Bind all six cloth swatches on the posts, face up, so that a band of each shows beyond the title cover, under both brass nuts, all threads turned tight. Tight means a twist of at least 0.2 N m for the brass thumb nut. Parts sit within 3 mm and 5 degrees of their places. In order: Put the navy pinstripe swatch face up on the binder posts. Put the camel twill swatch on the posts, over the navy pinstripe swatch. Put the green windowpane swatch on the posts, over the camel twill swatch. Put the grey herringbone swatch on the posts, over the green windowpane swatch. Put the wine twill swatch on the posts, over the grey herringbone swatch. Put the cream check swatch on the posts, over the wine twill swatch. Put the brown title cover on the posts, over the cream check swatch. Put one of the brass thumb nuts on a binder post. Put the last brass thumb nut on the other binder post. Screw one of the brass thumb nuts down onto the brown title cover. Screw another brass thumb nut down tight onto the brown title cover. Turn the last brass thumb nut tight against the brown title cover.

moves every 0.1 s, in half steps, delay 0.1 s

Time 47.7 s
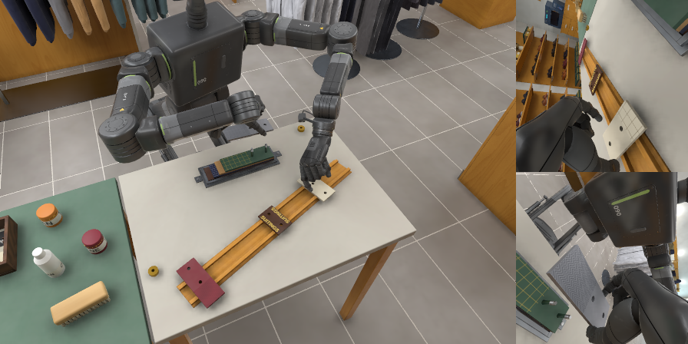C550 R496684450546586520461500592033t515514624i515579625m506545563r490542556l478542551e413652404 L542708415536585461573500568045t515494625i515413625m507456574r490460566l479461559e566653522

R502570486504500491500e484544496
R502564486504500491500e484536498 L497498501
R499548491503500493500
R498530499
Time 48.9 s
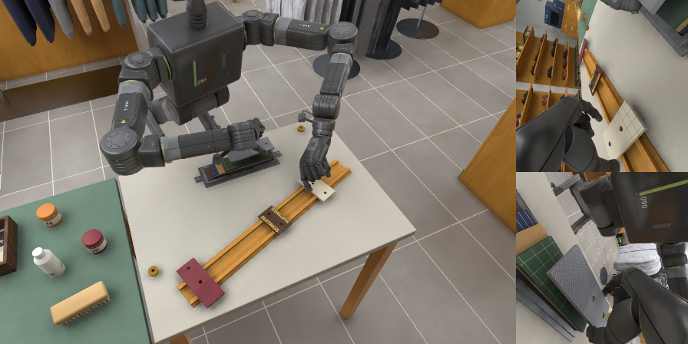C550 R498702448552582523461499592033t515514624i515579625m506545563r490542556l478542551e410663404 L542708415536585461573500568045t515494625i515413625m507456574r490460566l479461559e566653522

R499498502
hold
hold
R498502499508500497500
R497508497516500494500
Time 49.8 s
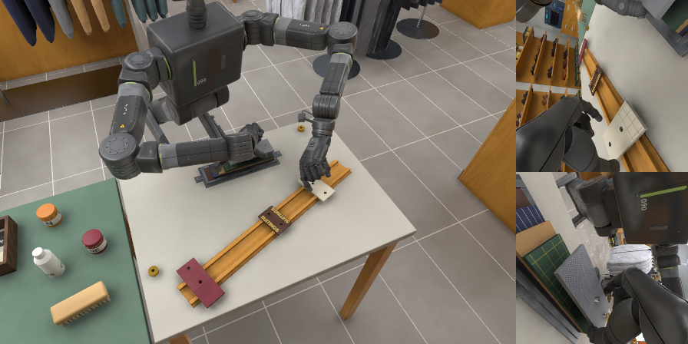C550 R497705447555578529461494592033t513514624i514579625m506545563r490542556l478542551e408667404 L542708415536585461573500568045t515494625i515413625m507456574r490460566l479461559e566653522

hold
R502496505486500507500
R502488510474500511500e527454498
R504488510474500511500
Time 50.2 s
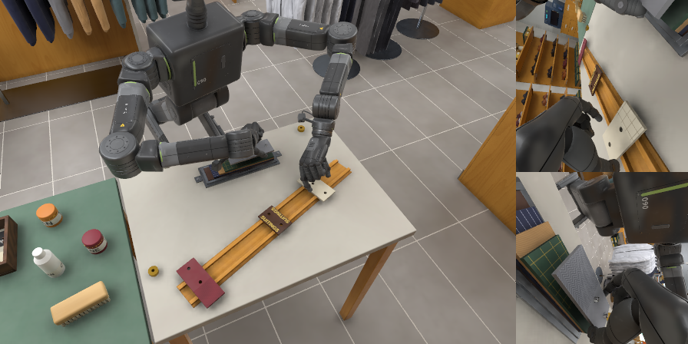C550 R497704447552583522461500592033t514514624i515579625m506545563r490542556l478542551e410663404 L542708415536585461573500568045t515494625i515413625m507456574r490460566l479461559e566653522

R501494507482500506500
R498506504492498503500
R499514502
R499512502
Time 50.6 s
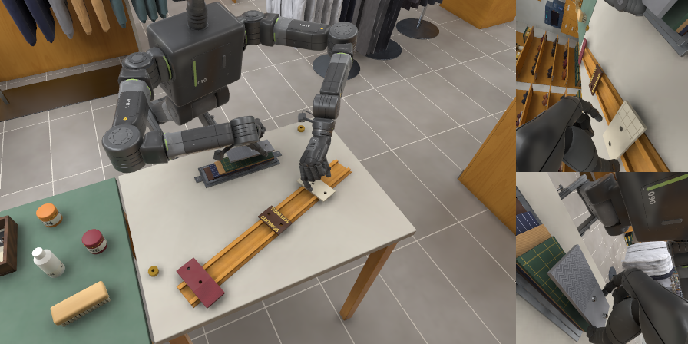C550 R498705448549586516460506591033t515514624i515579625m506545563r490542556l478542551e412661404 L542708415536585461573500568045t515494625i515413625m507456574r490460566l479461559e566653522

hold
hold
R498506499508502497500
R497516497516502494500
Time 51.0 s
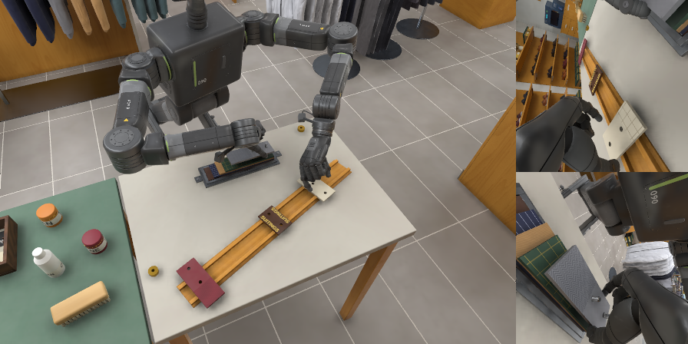C550 R498706448550585517460505592033t515514624i515579625m506545563r490542556l478542551e412662404 L542708415536585461573500568045t515494625i515413625m507456574r490460566l479461559e566653522

R497522497515500495500
R498516499
R499508502
hold
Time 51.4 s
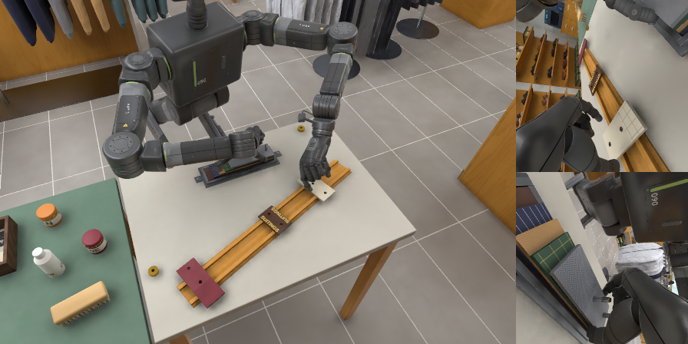C550 R497710447551583523460499592033t515514624i515579625m506545563r490542556l478542551e410666404 L542708415536585461573500568045t515494625i515413625m507456574r490460566l479461559e566653522

hold
Rt502517498i502483498r500501500
Rt501506500i501494500
Rt500499500i500501500r500499500
Rt500499500i500501500r500499500
Rt500498500i500502500
R499498502t500498500i500502500
Rt500494500i500505500m500499502r500500501l500499501
Rt500494500i500506500m500499505r500498503
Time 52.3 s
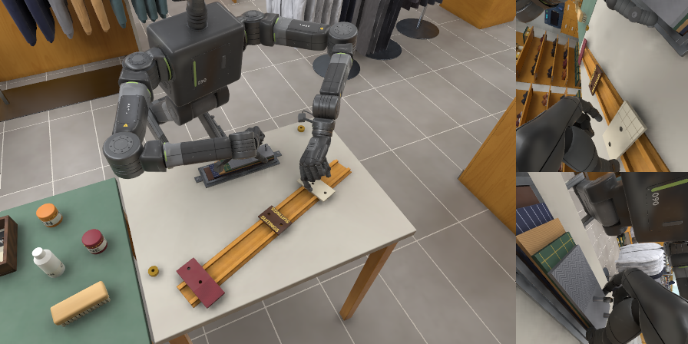C550 R497710447551583523460499592039t514510624i515583626m506545563r490542556l478541551e410666404 L542708415536585461573500568045t515494625i515413625m507456574r490460566l479461559e566653522

Rm500500506r500499506l500499504
Rm500500506
Rm500500506r500500503l501499506
R499494502m500499505r500500502
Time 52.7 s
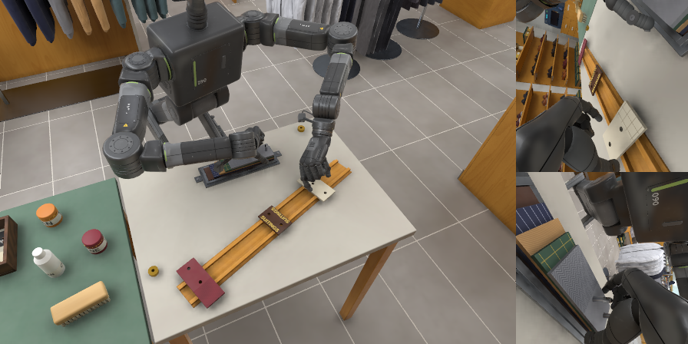C550 R497710447551583523460499592046t514505624i515588626m506544571r490540562l478540555e410666404 L542708415536585461573500568045t515494625i515413625m507456574r490460566l479461559e566653522

R499488502r500500502l501499504
R499476502r500500502
R499460502m500500501r500500502e503478499
R498440499500502500500r500500502e498468499
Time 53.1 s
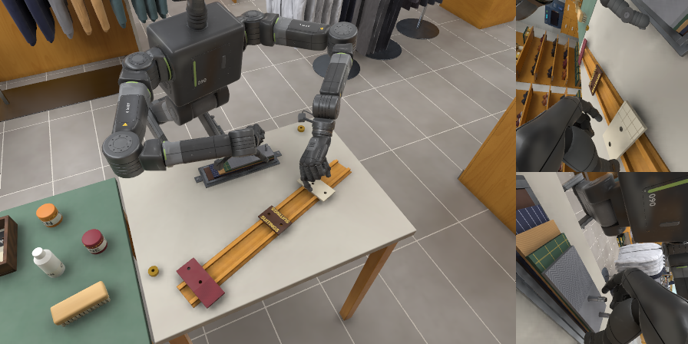C550 R497706447551583523460499592045t514505624i515588626m506543574r490540565l479539559e410664404 L542708415536585461573500568045t515494625i515413625m507456574r490460566l479461559e566653522

R493426491500504500500e492464499
R480442459500516500500e464476498
R469468424499528502500e438488498
R460492403501534503500e426496502
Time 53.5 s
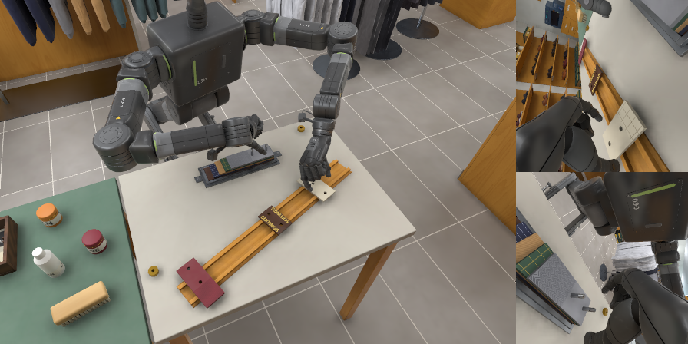C550 R494695439553583517470500596046t514505624i515588626m506543574r490540566l479539559e403659403 L542708416536585461573500568045t515494625i515413625m507456574r490460566l479461559e566653522

R457500400501536503500e429500505
R456502397499536502500e430500508
R458502398499536502500e438500509
R460502397499536502500e446500510
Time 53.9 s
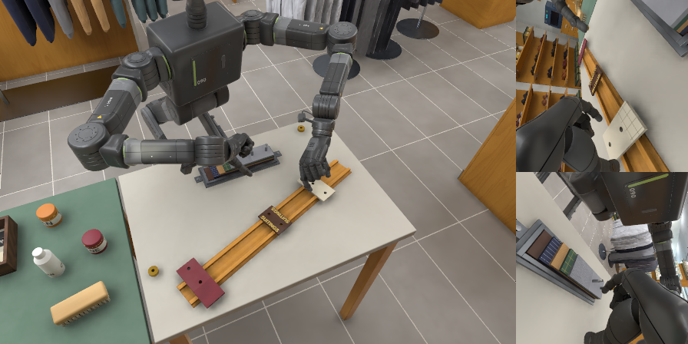C550 R486696417555584504495499600046t514505624i515588626m506543574r490540566l479539559e389659405 L542708415536585461573500568045t515494625i515413625m507456574r490460566l479461559e566653522

R460500399501538503500e457500510
R460500399500538504500e461500510
R459502401498538504500e471498507
R462504400498536504500e475500509
